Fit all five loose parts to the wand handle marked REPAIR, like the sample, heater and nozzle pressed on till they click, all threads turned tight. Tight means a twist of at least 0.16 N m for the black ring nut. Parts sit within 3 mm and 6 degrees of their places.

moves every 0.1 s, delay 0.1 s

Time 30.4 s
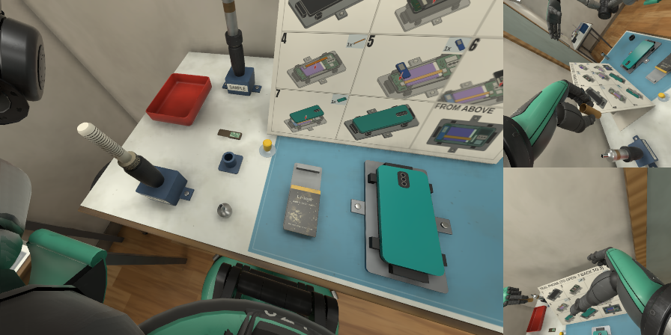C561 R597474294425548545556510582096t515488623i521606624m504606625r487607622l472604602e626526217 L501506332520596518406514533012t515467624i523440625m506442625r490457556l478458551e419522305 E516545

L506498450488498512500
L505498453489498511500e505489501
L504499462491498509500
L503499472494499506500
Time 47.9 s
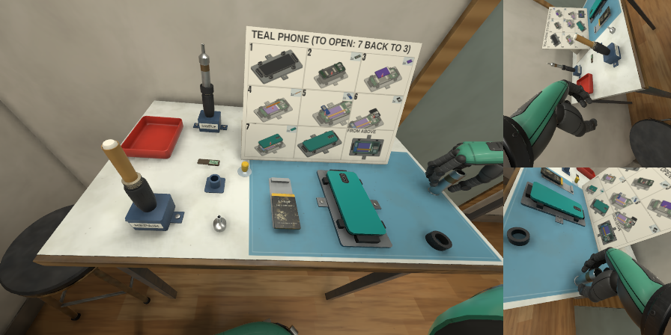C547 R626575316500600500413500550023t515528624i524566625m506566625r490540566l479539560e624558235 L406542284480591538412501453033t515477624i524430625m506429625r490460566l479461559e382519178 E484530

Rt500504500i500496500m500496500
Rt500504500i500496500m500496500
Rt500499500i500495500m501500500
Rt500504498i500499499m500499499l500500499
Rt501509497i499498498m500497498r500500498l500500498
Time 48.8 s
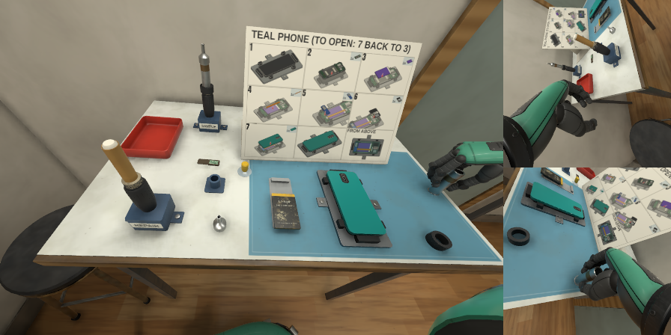C547 R626575316500600500413500550016t516533624i524564625m506564625r490540564l479539557e624558235 L406542284480591538412500453033t515477624i524430625m506429625r490460566l479461559e382519178 E484530

R487463499505494497500t500506498l501500498
R480457498507492496500t500507498r500500497l500500498
R475453498508490495500i500496499l500500498
R473453497509488494500t500509498r500501497l500500498e504486509
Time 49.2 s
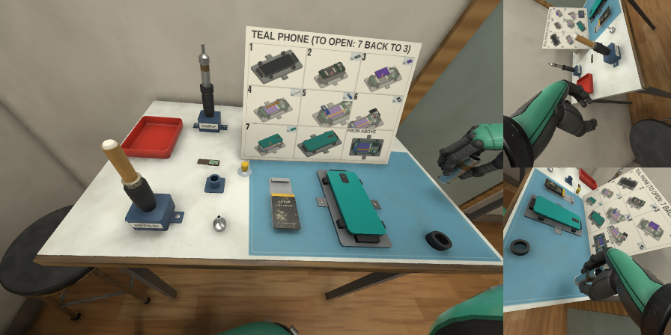C547 R621561316503600506410500543016t515532624i523563625m506563625r490540561l479540555e625556238 L406542284480591538412500453033t515477624i524430625m506429625r490460566l479461559e382519178 E484530

R471454497509487494500m500496499l500501498
R470455496508487494500t501510497i499495499r500501498
R470455496508488494500m500495498r500501498
R469456496508488494500l500501499
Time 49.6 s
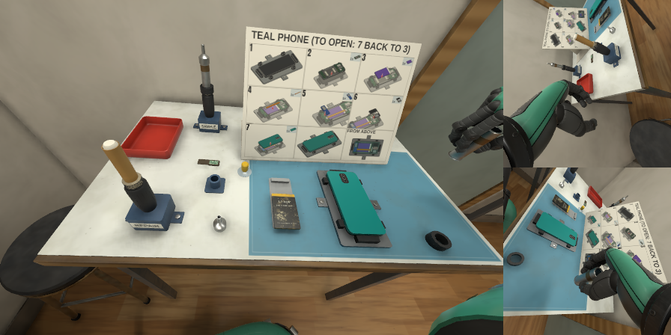C547 R610543316510598520404504528015t515533624i524563625m507563625r490541558l478541552e626550242 L406542284480591538412500453033t515477624i524430625m506429625r490460566l479461559e382519178 E484530

R468456496507487494500r500501499
R468456495507487494500
R467457495507487495500
R468459494506488495500
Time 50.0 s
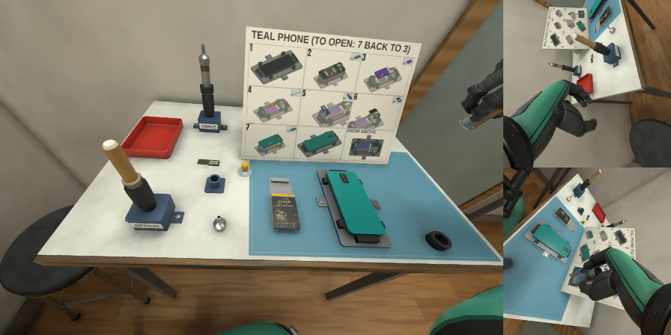C547 R597525314514594532401511511015t515533624i524563625m507563625r490542556l478542551e627539249 L406542284480591538412500453033t515477624i524430625m506429625r490460566l479461559e382519178 E484530

R471462495505489495500
R476468496504491496500
R481477497503493498500
R488486497502496499500
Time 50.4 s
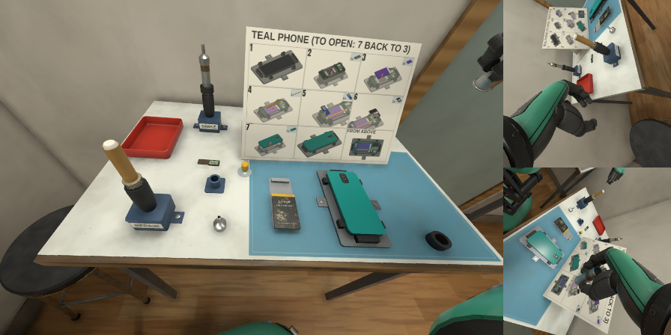C547 R585509313515590541402518497015t515533624i524563625m507563625r490542556l478542551e626526254 L406542284480591538412500453033t515477624i524430625m506429625r490460566l479461559e382519178 E484530

hold
R500498500
hold
hold
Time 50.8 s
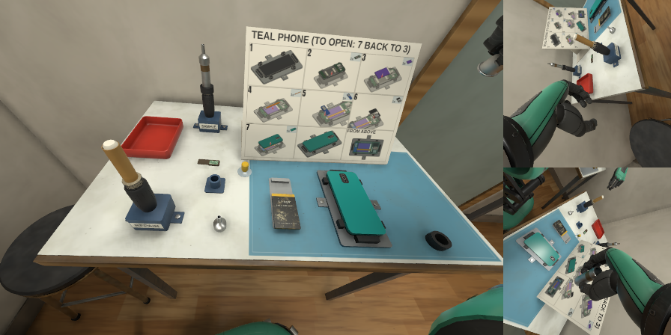C547 R582506312514589543402519494015t515533624i524563625m507563625r490542556l478542551e626523255 L406542284480591538412500453033t515477624i524430625m506429625r490460566l479461559e382519178 E484530

hold
R500500499
R499499498
R499498497
R498497495
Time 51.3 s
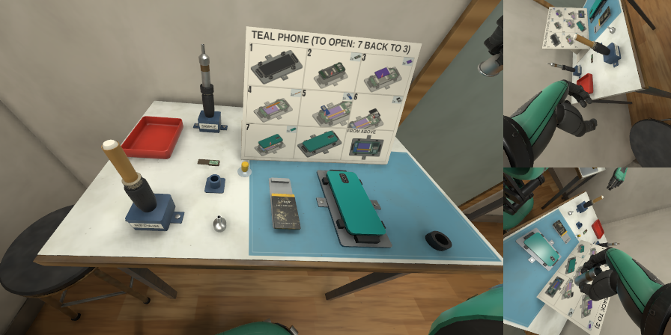C547 R582506312514589543402518494015t515533624i524563625m507563625r490542556l478542551e626523255 L406542284480591538412500453033t515477624i524430625m506429625r490460566l479461559e382519178 E484530

R498497493
R497496491500501501500
R497496490
R496495489500501501500
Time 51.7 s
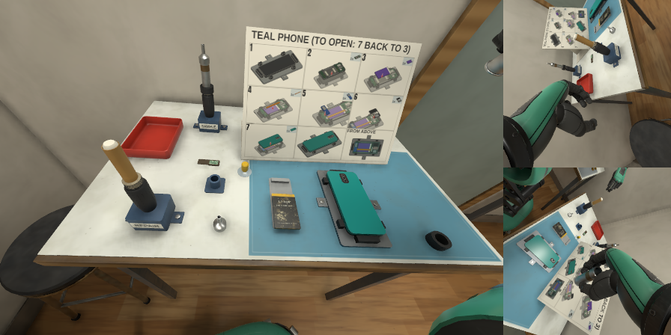C547 R581504309514589543402518494015t515533624i524563625m507563625r490542556l478542551e626523255 L406542284480591538412500453033t515477624i524430625m506429625r490460566l479461559e382519178 E484530

R495495487
R494496486500501501500
R494496485500501501500
R494496484499501502500
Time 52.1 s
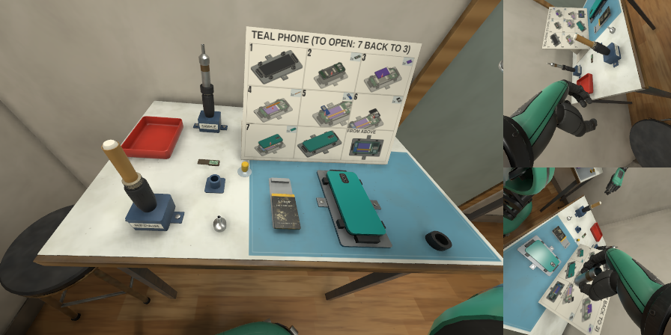C547 R579503304513589543402517496015t515533624i524563625m507563625r490542556l478542551e626524255 L406542284480591538412501453033t515477624i524430625m506429625r490460566l479461559e382519178 E484530

R492496482499501502500
R491496482
R490497481500502501500
R490498481500502501500e501502499
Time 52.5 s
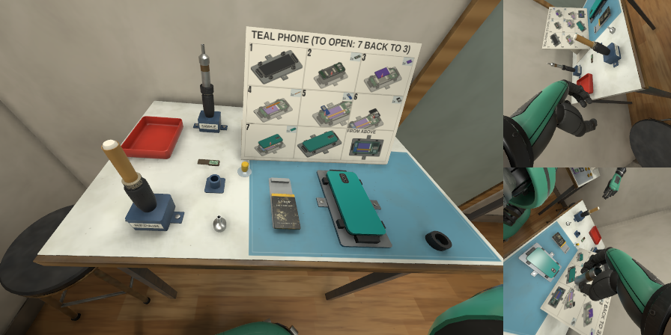C547 R576501297512590542401515497015t515533624i524563625m507563625r490542556l478542551e626524254 L406542284480591538412500453033t515477624i524430625m506429625r490460566l479461559e382519178 E484530

R489498480500502502500e501502499
R489499480500501502500e501502500
R488499480500501502500t502509498i499494498r499501499e501501500
R488501481500502502500e500501500
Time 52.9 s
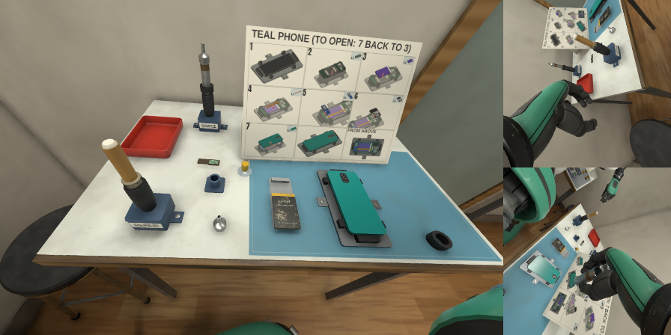C547 R571501288511590542401513499015t515533624i524563625m507563625r490542556l478542551e626524253 L406542284480591538412500453033t515477624i524430625m506429625r490460566l479461559e382519178 E484530

R488500481500502502500e501500500
R489500481499503502500e500499500
R489499481499504502500
R489499483500504502500e501496499
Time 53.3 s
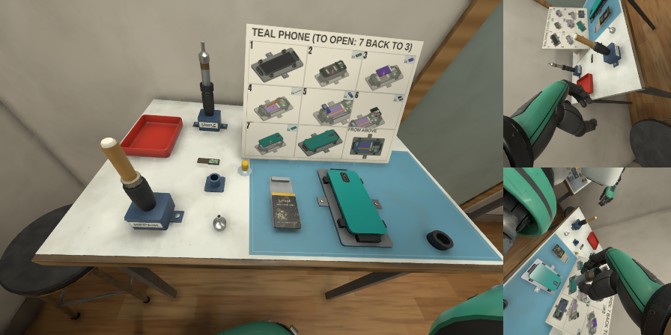C547 R566500280511590541401510503015t516532624i524562625m507562624r489543556l478542551e626524253 L406541284480591538412500453033t515477624i524430625m506429625r490460566l479461559e382518177 E484530

R487499488e501495499
R484500495500497502500e500495500
R485502502499494501500e499497500
R487501505500494501500e500496501
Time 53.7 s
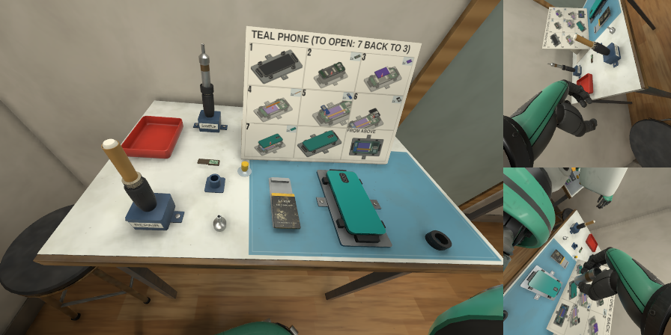C547 R561501277509591542400508503015t516532624i524562625m507562624r489543556l478542551e626523253 L406542284480591538412501453033t515477624i524430625m506429625r490460566l479461559e382519178 E484530

R486501508500492501500e499496500
R477503512500486502500e480510551 Le500500501
R467504518500481502500e491495521
R453509524500474503500e455522591
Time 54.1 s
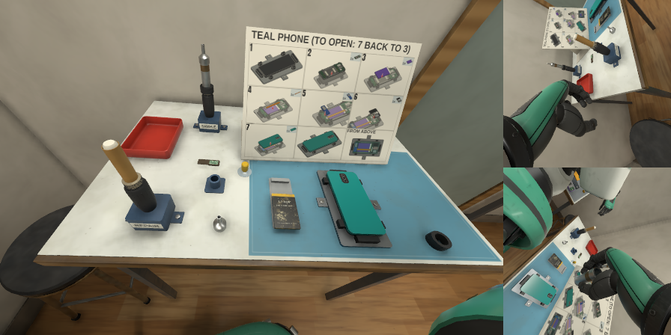C547 R556502279506591542401509495015t516532624i524562625m507562624r489543556l478542551e626521253 L406542284480591538412500453033t515477624i524430625m506429625r490460566l479461559e382519178 E484530

R435515531499467505500e448526600 Le501498499
R423522535498462506500t500510497m499497499
R418524535498461509500e441536602 Le500501501
R420525532497464511500
